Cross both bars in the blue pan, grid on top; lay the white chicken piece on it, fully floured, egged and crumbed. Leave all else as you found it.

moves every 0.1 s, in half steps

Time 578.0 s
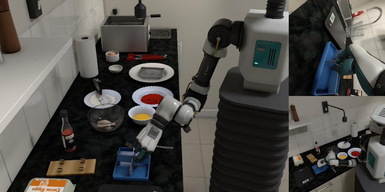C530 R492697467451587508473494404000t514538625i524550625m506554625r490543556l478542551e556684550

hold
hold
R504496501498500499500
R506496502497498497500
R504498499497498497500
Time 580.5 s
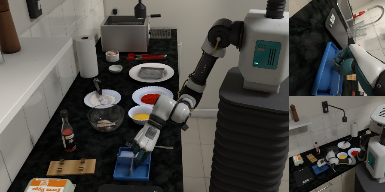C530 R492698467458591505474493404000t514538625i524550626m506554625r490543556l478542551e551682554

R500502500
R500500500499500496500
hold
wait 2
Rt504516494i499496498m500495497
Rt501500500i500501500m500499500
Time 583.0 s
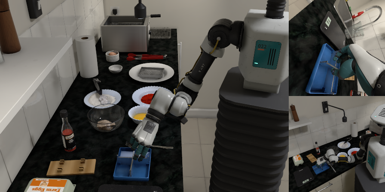C530 R492690467461592504474493404023t515528624i524566625m506565626r490540565l478539560e545680554

R489420495506490495500
R480444492509480492500
R469464491512472489500
R467478492512468487500
R464486493515468486500
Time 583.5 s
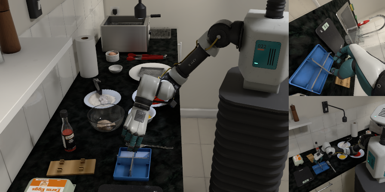C530 R485679465467594505494503400023t515528624i524566625m506565626r490540565l478539560e525667555

R464490493515468486500
R466492494512470487500
R473494494510474488500
R484496497504484493500
hold
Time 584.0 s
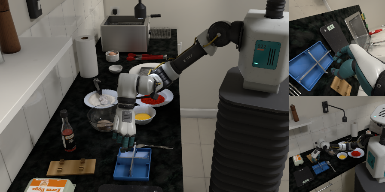C530 R478678464475596507515511402023t515528624i524566625m506565626r490540565l478539560e515658551

hold
R504496499500500500500
hold
hold
B498499497
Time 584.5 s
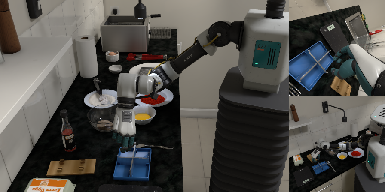C530 R479678464475596507515511402023t515528624i524566625m506565626r490540565l478539560e515657552

B492497489
B484495478
B476493466
B467490454
B460488444
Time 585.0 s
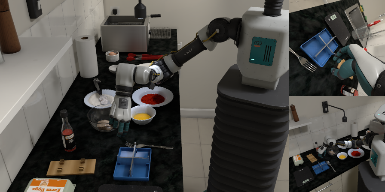C530 R474678492476596510504512401023t515528624i524566625m506565626r490540565l478539560e518657572

B454487436
B450486429
B447485424
B445485422
B444485421
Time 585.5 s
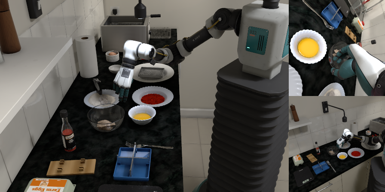C530 R475679558479597516478511403023t515528624i524566625m506565626r490540565l478539560e537657621

B445485423
B449486428
B453487434
B459489441
B466490450
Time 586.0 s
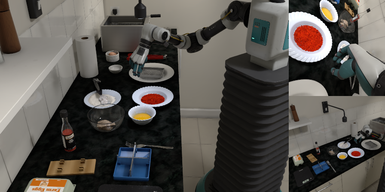C530 R492678617483597520455511411023t515528624i524566625m506565626r490540565l478539560e568658664

B473492460
B481494473
B490497486
hold
hold
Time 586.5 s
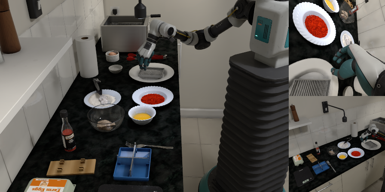C530 R499678633485597521449511414023t515528624i524566625m506565626r490540565l478539560e582658677

hold
hold
hold
hold
hold
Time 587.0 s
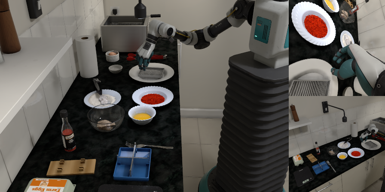C530 R499678633485596522449511414023t515528624i524566625m506565626r490540565l478539560e581657677

hold
R501498496
hold
hold
R497500511498492493500
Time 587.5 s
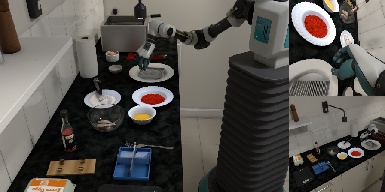C530 R498679633485597521450511414023t515528624i524566625m506565626r490540565l478539560e582657677

R491502529494482486500
R489498551490466476500
R492494562488458471500
R497486560489462476500
R503484545493474483500
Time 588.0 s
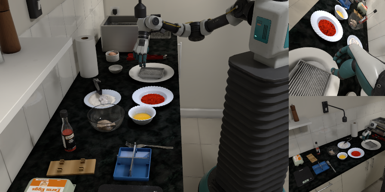C530 R497678645500599511478511403023t515528624i524566625m506565626r490540566l478539560e575647682

R506488523496486493500
R504492507499494498500
hold
hold
hold
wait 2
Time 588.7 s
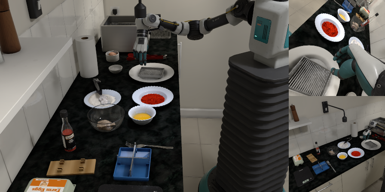C530 R497677647502599510482510402023t515528624i524566625m506565626r490540566l478539560e573645682

R504498499
hold
hold
hold
R504510499t500503499i500499500m500498499
R508526502t501511497i499495499m500494498r500501499l500501499
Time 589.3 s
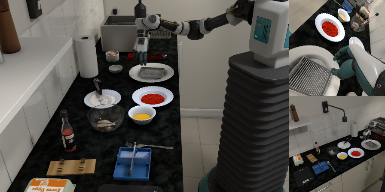C530 R497678647501599510482510402022t515528624i524566625m506565625r490540565l478539560e574645682

R511550503t500503499i500499499m500498499r500501500l501500500
R515564505501500498500t501510498i499496499m500496499r500500499l501500499
R514562502t499497502i500500501m500501501r500500501l500500501
R510546501t500503499i500498500m500498499r499500500l500500499
R506536500t499495502i501501501m500502501r500500501l500500501
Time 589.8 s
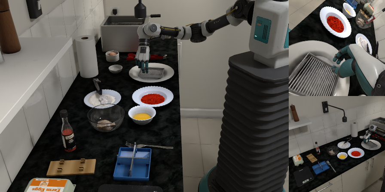C530 R500692648503599510482511402011t515535623i523562625m506561624r490540565l479539559e578649682

R502530499
R502526499
R502520499
R502510501t500499500
R502502499
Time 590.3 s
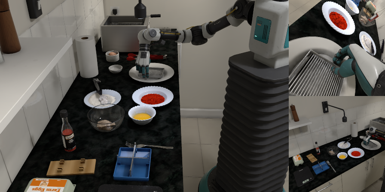C530 R500699649502599510482511402016t515532625i524563626m506562625r490540566l479539560e579652680

R502498499
hold
hold
Rt500506500i500494500m500495500
hold
Rt500506500i500494500m500495500
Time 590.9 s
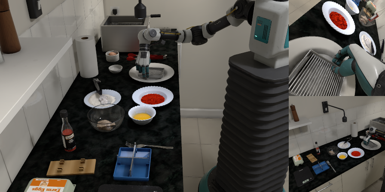C530 R500699649502599511482511402008t515534625i524558626m506558625r490540566l479539560e579652680

Rt500507500i500494500m500495500
Rt500507499i500494500m500495500
Rt500507499i499495499m500495500
Rt501509497i498495498m500498498l500500499
Rt502522491i497490495m500493495r500500498l500500498
Rt504534483i496485493m499487492r500500497l501500497
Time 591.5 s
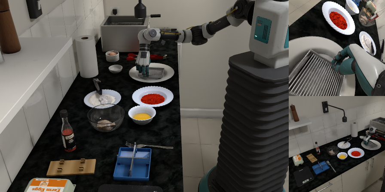C530 R500699649502599511482511402000t515540625i524553626m506553625r490540565l478539559e579652680

Rt505535481i496483491m499485491r500500497
Rt505534482i496482492r500500497l501501497
Rr500500497
Ri498482492r500500497l500500498
R501490498m501486492r500500497l500500498
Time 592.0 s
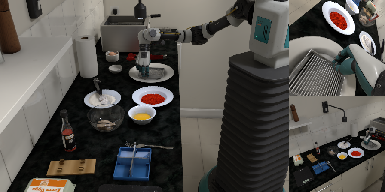C530 R500699649502599510482511402000t514541624i524553626m504553624r490540560l479540555e578652680

R502480499
R502460499i493485492r500501497l500501498
R502442499
R497430489500506500500
R489426474500514500500t503535481i492487494r499501499l500501499
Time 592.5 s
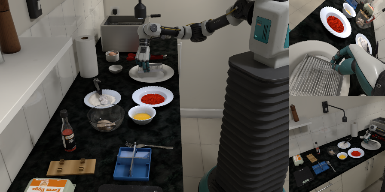C530 R500689648502599510481511402000t516540625i528550624m509553624r491541557l479541552e578648683

R479438452501526498500
R472458435501538498500
R469478422501546498500i495485493r500502499
R470486420501550498500
R473488423501552496500
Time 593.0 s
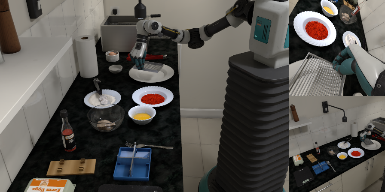C530 R493680633507599509452511413000t514540624i519552625m509553624r490543556l478541551e572655669

R478488428501554496500t507535481i500484492
R483488432503556497500
R489488438502554499500
R493486441502554499500i495488494m496485491
R496486444502554499500i495490495m496484491
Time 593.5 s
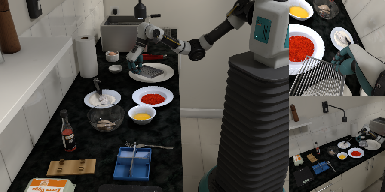C530 R488678616513599505418514445000t514540624i524550625m508554624r490543556l478541551e570663646

R497486447501556498500i496488494
R501486450501556496500t508535481i497484493m500486493
R501486456501548496500
R502488465502536499500m502488494
R502492480502522499500t505535481m504491495
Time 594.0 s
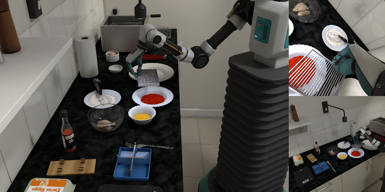C530 R488676605516599499403516484000t516540624i524553626m503551624r490543556l478541551e570664626

hold
R502494501500502500500m499488493
hold
hold
Rt503535481m496486492
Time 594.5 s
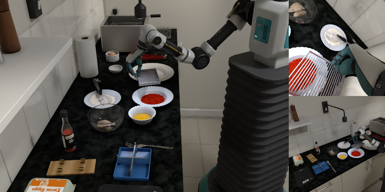C530 R488676604516599498402516488000t516541624i524553625m509553624r490543556l478541551e570664625

hold
R503494497
Rm499487493
hold
R504496499
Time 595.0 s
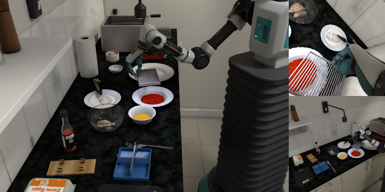C530 R488676604516599498402516488000t515541624i524553626m506553624r490543556l478541551e570664624

hold
hold
B501500501
B505502506
B513504514
B522507524
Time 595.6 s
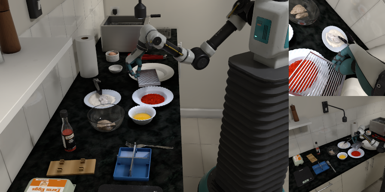C530 R487675600516599498402516486000t515541624i524553625m506553624r490543556l478541551e568664621

B531510533
B538513540
B542515545
B544516548
B544516548
